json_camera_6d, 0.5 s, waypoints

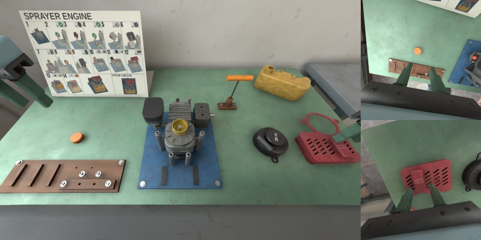R 469 49 371, 0 58 82, -100 2 -2, 42. L -320 -42 289, 0 58 81, 100 0 0, 44. Base. Head 0 54. Camera 398, 0 -58 -81
{"right": {"position": [0.469, 0.049, 0.371], "rotation": [0.025, 0.815, -0.579, -1.000, 0.019, -0.017], "gripper": 0.042}, "left": {"position": [-0.320, -0.042, 0.289], "rotation": [0.003, -0.814, 0.581, 1.000, 0.005, 0.002], "gripper": 0.044}, "base": [0.000, 0.000, 0.000], "head": [0.000, 0.951]}

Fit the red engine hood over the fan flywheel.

{"right": {"position": [0.471, 0.064, 0.392], "rotation": [0.017, 0.815, -0.579, -1.000, 0.012, -0.012], "gripper": 0.042}, "left": {"position": [-0.320, -0.042, 0.289], "rotation": [0.003, -0.813, 0.582, 1.000, 0.006, 0.002], "gripper": 0.044}, "base": [0.000, 0.000, 0.000], "head": [0.001, 0.950]}
